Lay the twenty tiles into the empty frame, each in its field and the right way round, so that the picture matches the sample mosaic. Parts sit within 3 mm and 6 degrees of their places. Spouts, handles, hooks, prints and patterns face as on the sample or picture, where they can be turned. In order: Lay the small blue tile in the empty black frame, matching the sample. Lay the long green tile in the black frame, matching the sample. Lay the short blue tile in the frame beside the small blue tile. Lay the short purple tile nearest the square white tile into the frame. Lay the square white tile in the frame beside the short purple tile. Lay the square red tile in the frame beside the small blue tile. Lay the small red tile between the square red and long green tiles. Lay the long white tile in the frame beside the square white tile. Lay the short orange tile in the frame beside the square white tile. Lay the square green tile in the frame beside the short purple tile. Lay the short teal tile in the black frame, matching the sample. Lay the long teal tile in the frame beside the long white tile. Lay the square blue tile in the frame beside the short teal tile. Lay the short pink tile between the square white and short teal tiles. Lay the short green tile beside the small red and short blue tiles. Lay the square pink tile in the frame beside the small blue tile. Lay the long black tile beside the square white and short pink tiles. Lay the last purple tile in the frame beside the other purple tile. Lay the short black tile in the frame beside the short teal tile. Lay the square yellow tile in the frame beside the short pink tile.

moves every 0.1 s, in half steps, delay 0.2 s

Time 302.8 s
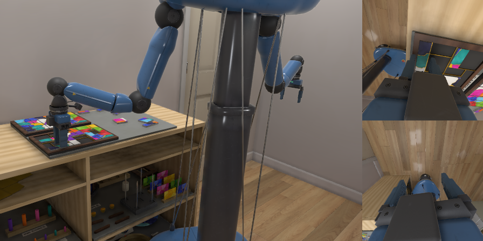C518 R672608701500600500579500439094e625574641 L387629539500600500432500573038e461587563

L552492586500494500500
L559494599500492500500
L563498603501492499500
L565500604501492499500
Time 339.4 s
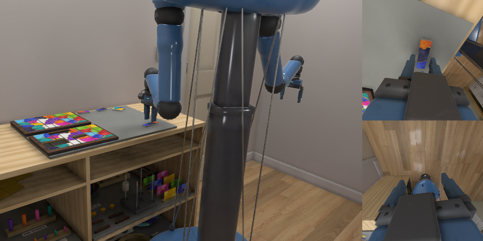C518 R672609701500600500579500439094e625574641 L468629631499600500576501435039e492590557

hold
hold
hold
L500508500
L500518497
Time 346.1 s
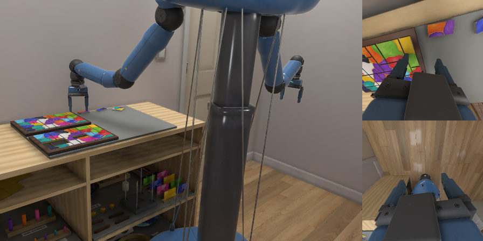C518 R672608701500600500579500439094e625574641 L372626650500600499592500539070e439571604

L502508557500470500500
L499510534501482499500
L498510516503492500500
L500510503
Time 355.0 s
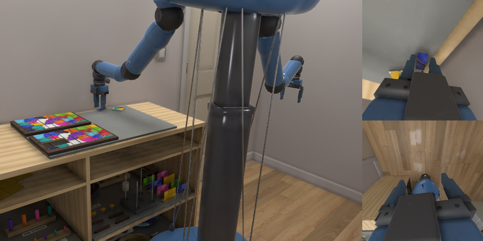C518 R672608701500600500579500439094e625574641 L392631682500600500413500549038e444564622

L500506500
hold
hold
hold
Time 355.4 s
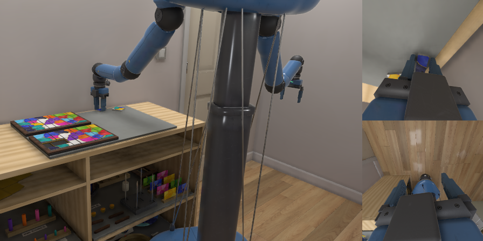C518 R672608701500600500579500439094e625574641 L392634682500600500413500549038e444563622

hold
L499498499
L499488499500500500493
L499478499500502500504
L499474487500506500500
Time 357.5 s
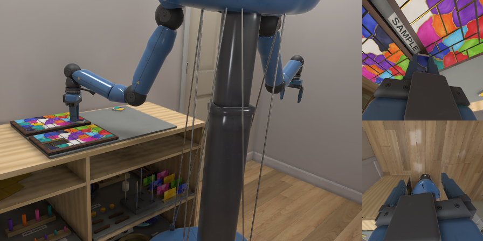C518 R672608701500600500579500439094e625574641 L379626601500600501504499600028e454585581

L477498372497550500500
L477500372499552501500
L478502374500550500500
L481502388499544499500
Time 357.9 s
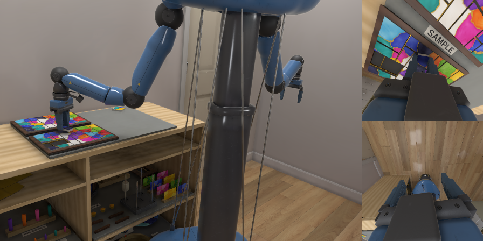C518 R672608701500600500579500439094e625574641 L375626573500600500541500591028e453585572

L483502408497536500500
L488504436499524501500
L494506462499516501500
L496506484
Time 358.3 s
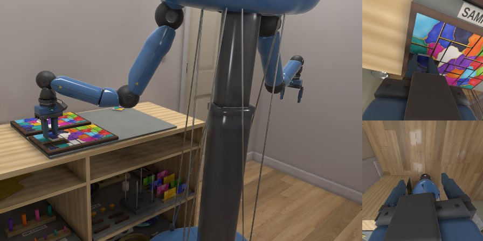C518 R672608701500600500579500439094e625574641 L371626549500600500568500573028e448582564

L499508496
hold
L500502500
hold
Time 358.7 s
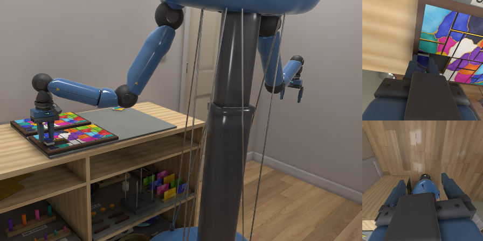C518 R672608701500600500579500439094e625574641 L370628544500600500573501568028e447582562

hold
L500506500
L500514500
L501516499
L499512499500500500511
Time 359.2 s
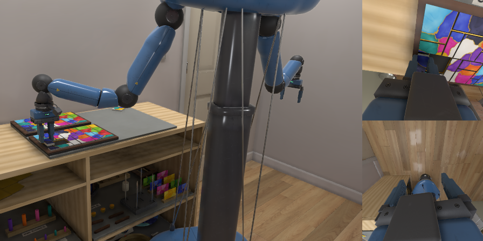C518 R672608701500600500579500439094e625574641 L370629544500600500573500568028e447582563

L500506500
hold
hold
hold
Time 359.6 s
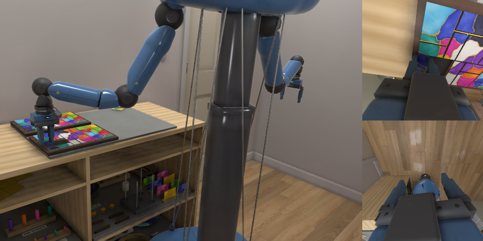C518 R672608701500600500579500439094e625574641 L370632544500600500573500568028e448582563

hold
L500498500
L500492500
L500484500
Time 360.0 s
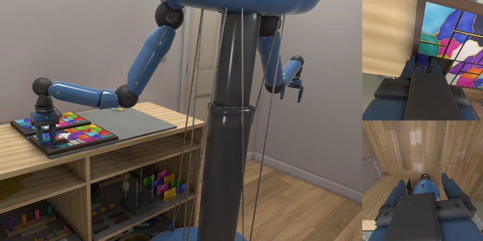C518 R672608701500600500579500439094e625574641 L370632544500600500573500568039e448582563

L504480510
L507480524500498500531
L515484550500494500500
L523488573501492499500
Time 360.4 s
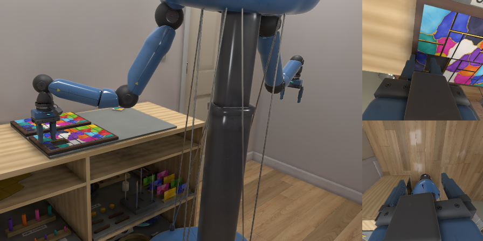C518 R672608701500600500579500439094e625574641 L371628546500600500573500568039e448582563

L529492594501490499500
L535494608500488500500
L536498615500486500500
L536500615500486500500
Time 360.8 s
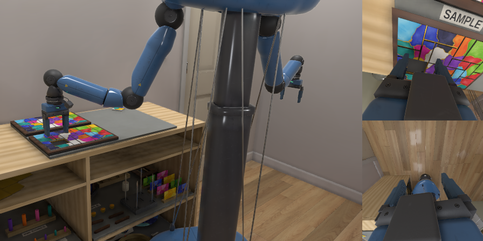C518 R672608701500600500579500439094e625574641 L376626563500600500568500573070e453585568

L535500614501486499500
L535500614501488499500
L535500614503488500500
L535500617501486501500
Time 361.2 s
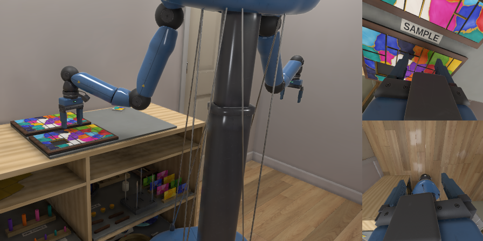C518 R672608701500600500579500439094e625574641 L384626588500600499560500580070e460587576

L535502617500486500500
L536500615501486499500
L536500615501486499500
L533500615503488500500
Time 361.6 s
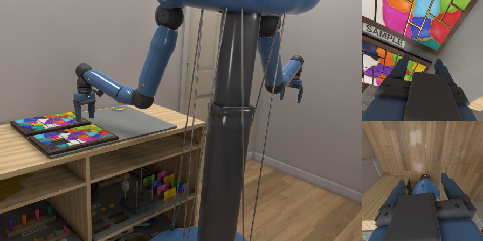C518 R672608701500600500579500439094e625574641 L392626614500600499552501585070e463588582

L535500617503488500500
L535500617501486499500
L535498617500486500500
L533498615501488501500
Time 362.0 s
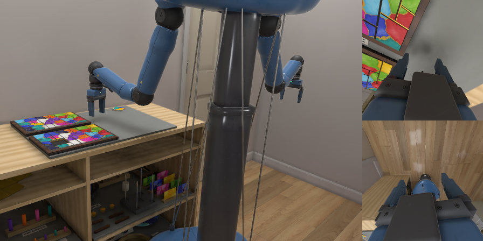C518 R672608701500600500579500439094e625574641 L400626639500600500543500590070e462586590

L535500617503488500500
L535500617501486499500
L535500617501486499500
L533502612503488500500
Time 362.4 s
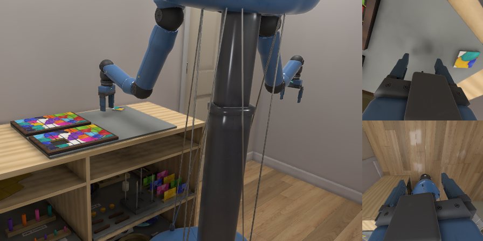C518 R672608701500600500579500439094e625574641 L407626664500600499534501594070e459582603

L529506600501490501500
L524508582500492500500
L516508557501494499500
L509510533503496500500
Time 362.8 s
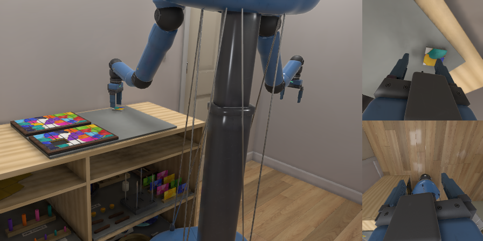C518 R672609701500600500579500439094e625574641 L415627688500600499525501597070e457573618

L503512514
L500510503
hold
hold
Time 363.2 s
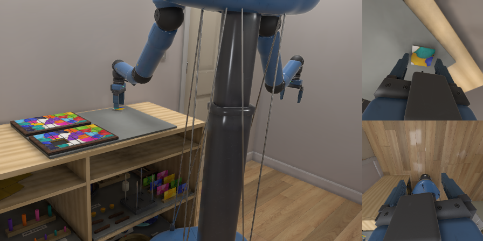C518 R672608701500600500579500439094e625574641 L417630694500600500523500597070e457568625

hold
L499510499
L499518499
L500516500
L500510500500500500484
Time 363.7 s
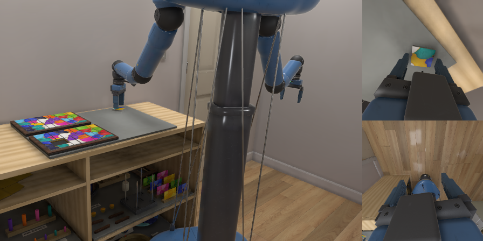C518 R672609701500600500579500439094e625574641 L416631694500600500523500597070e457568625

L500506500
hold
hold
hold
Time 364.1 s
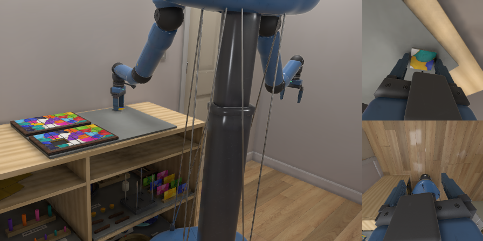C518 R672608701500600500579500439094e625574641 L416634694500600500523500597070e457568625

hold
L500498500
L501488499500500500493
L500478497500498500504
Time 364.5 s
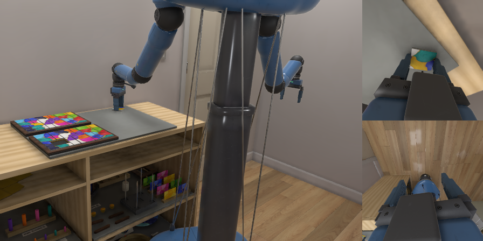C518 R672608701500600500579500439094e625574641 L416634694500600500523500597060e457568625

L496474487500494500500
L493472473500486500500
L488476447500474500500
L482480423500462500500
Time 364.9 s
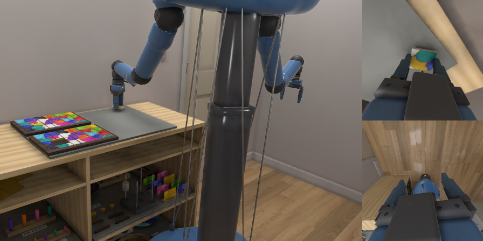C518 R672609701500600500579500439094e625574641 L416630692500600500519500598060e457569624

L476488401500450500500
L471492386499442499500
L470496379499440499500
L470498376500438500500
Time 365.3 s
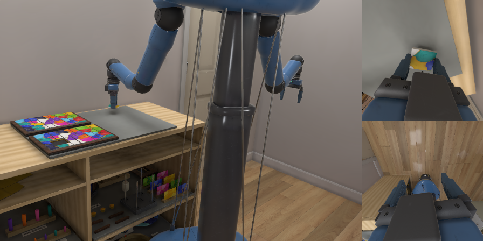C518 R672608701500600500579500439094e625574641 L412626674500600500487499599060e459577612

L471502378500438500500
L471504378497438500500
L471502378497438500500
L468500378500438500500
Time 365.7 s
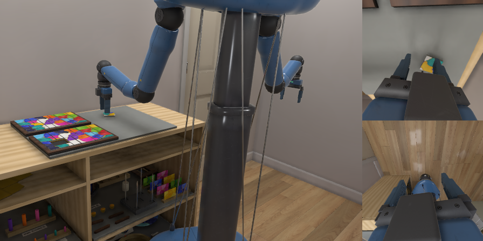C518 R672608701500600500579500439094e625574641 L405626647500600501444499583057e462585596

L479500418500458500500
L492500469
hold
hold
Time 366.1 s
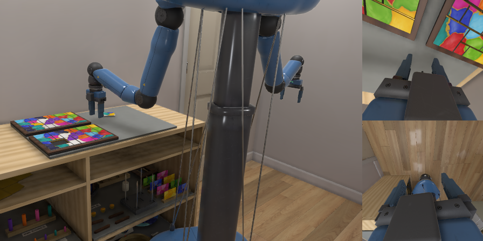C518 R672608701500600500579500439094e625574641 L400626626500600501418499557054e466588586

L504502513500506500516
L508504526500512500500
L510506548500524500500
L517506572500538500500
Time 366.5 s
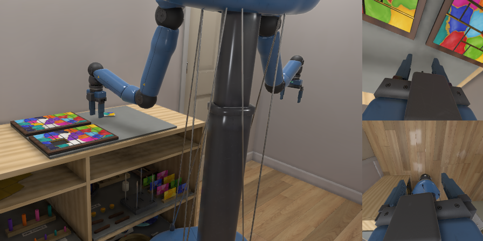C518 R672609701500600500579500439094e625574641 L401626628500600501420500560054e466588586

L524504597500550500500
L525504609500554500500
L524504602500552500500
L521504585500544500500
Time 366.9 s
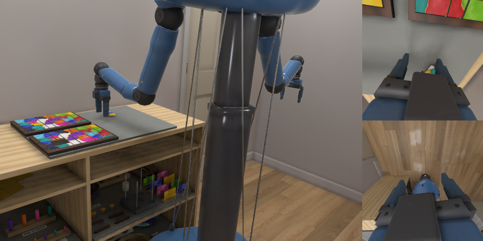C518 R672608701500600500579500439094e625574641 L405627646500600500442500581070e464586592

L514504558500530500500
L508504534501516499500
L503508514503508500500
L500508503
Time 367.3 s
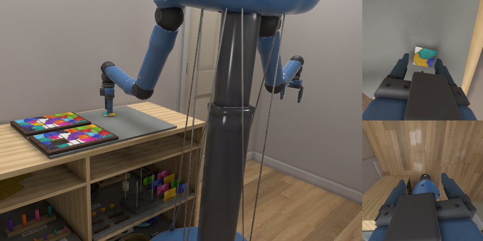C518 R672609701500600500579500439094e625574641 L409629662500600499467501594070e461582602

L499506499500500500500
L500502500
L500500500
hold
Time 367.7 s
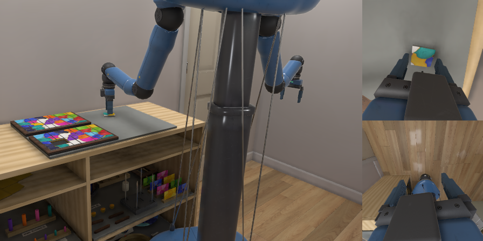C518 R672608701500600500579500439094e625574641 L409630663500600500469500595070e461582603

hold
L500508497
L500516497
L500516497
L499512499500500500483
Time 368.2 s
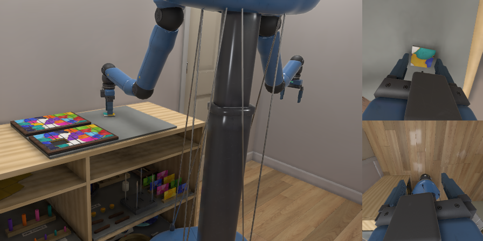C518 R672608701500600500579500439094e625574641 L409632663500600500469500595070e461582603

hold
L500502500
hold
hold
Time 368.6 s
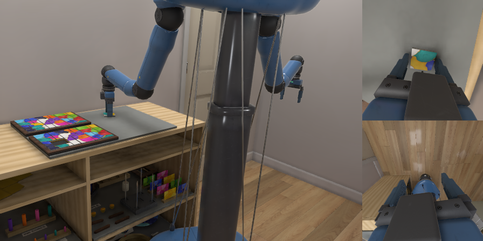C518 R672608701500600500579500439094e625574641 L409634663500600500469500595069e461582603

hold
L500498500
L500488500500500500492
L500478497500498500500
L497472489500494500500
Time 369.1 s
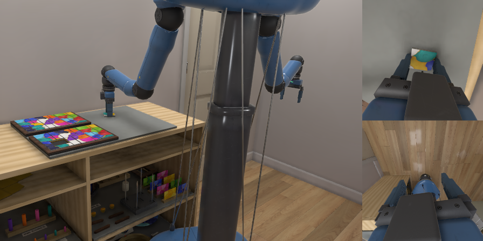C518 R672608701500600500579500439094e625574641 L409634663500600500469500595060e461582603

L495472474500488500500
L488476450500476500500
L482482426500464500500
L478488405500452500500
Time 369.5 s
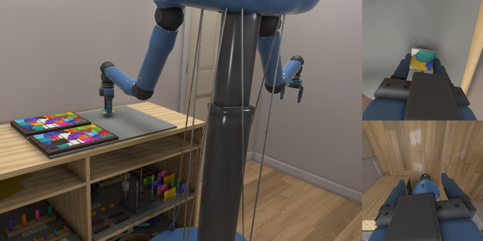C518 R672609701500600500579500439094e625574641 L408628659500600500462500593060e461583601

L474492389500444500500
L472496382500440500500
L472500382499440499500
L472500382499440499500
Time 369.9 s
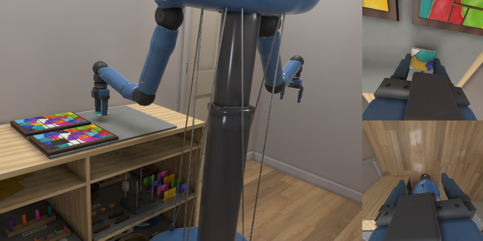C518 R672608701500600500579500439094e625574641 L402626637500600501430499572060e464586591

L471500383499440501500
L471500383499442501500
L471500381499442499500
L470498382499440499500
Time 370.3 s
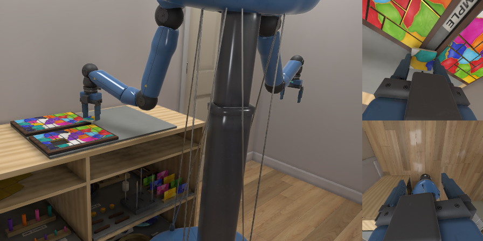C518 R672608701500600500579500439094e625574641 L396626612500600501406500534060e467589582

L471500383497440500500
L471500383499440501500
L470500382499440501500
L471500381497442500500
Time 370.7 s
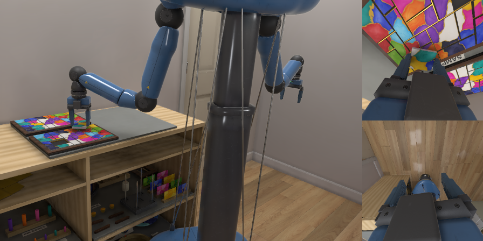C518 R672608701500600500579500439094e625574641 L390626586501600501401501489060e466589576

L471500383499442499500
L474500398500448500500
L476502415499458501500
L484504440499472501500
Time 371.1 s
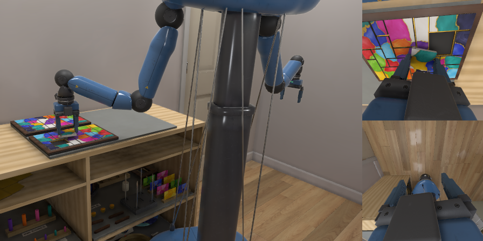C518 R672608701500600500579500439094e625574641 L384626561501600501415501448060e462588570

L491504464499482501500
L496506484
L499506496
L499504501500500500500
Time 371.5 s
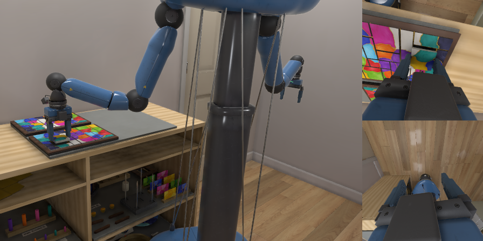C518 R672608701500600500579500439094e625574641 L381628549500600500427500432060e458587566

hold
hold
hold
L503504500
L503510500
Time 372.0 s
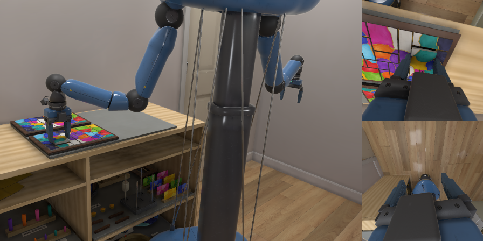C518 R672608701500600500579500439094e625574641 L381629549500600500427500432060e458587566

L501510499
L500508500500500500510
hold
hold
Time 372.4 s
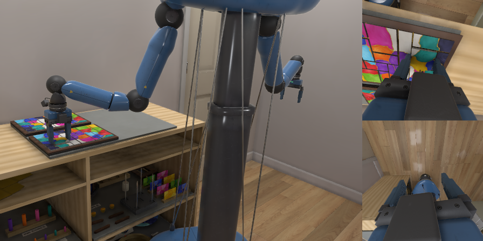C518 R672608701500600500579500439094e625574641 L381630549500600500427500432060e458587566

hold
L500498500
L500492500
L501484501
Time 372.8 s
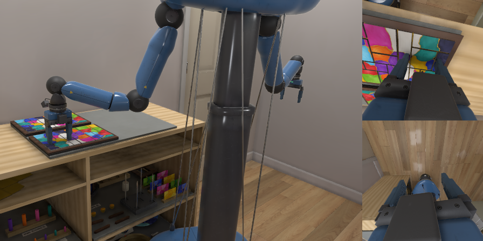C518 R672608701500600500579500439094e625574641 L381631549500600500427500432070e458587566

L505482509
L514486520500502500524
L528488540499506499500
L540490559499508499500
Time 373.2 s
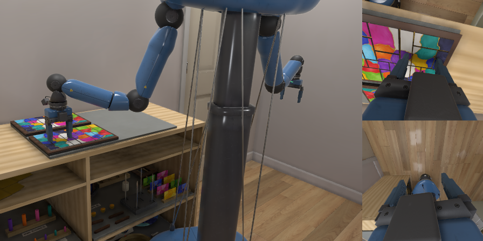C518 R672608701500600500579500439094e625574641 L382628550500600500427500432070e459587566

L551492576500510500500
L558496589500512500500
L563500595501512499500
L563500595501512499500
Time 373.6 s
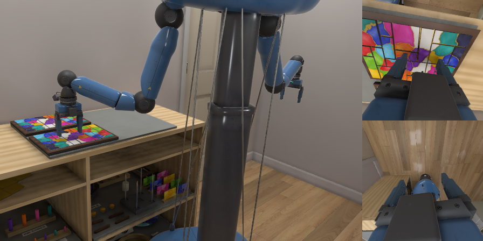C518 R672608701500600500579500439094e625574641 L390626562500600499423500436085e467589570

L563500595501512499500
L562500596501512499500
L562500596501510499500
L563500595503510500500
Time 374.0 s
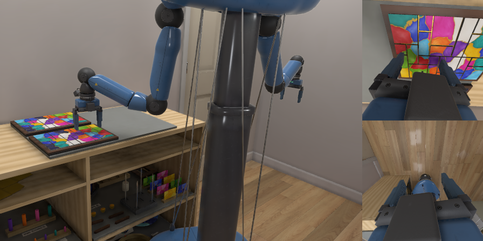C518 R672608701500600500579500439094e625574641 L404626583500600499417500444094e479591573

L563500595503512500500
L560500594500512500500
L554502584501510499500
L544502569501508499500
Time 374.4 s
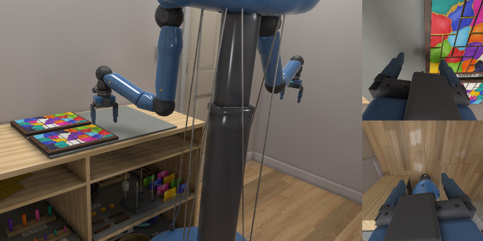C518 R672608701500600500579500439094e625574641 L418626604500600500413500451094e487592572

L530500549501506499500
L518500530501504499500
L508500514
hold
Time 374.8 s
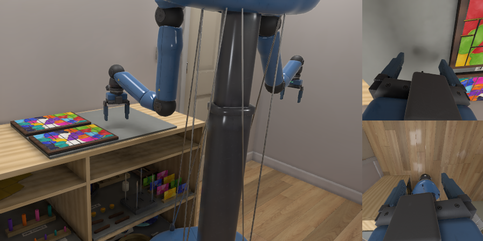C518 R672609701500600500579500439094e625574641 L428626619500600499410500457094e487592572

hold
hold
hold
hold
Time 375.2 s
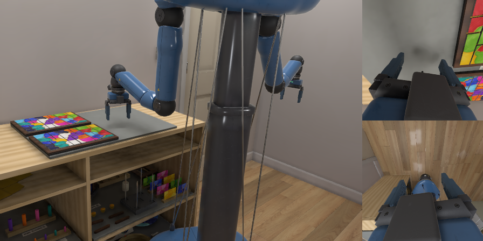C518 R672608701500600500579500439094e625574641 L429626621500600500409500457094e487592572

hold
hold
hold
hold
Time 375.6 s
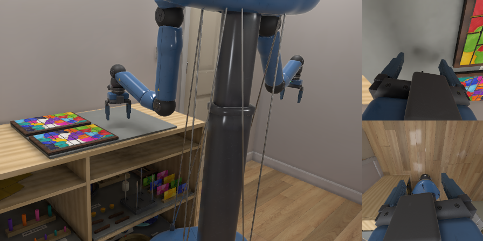C518 R672608701500600500579500439094e625574641 L429626621500600500409500457094e487592572

hold
hold
hold
hold
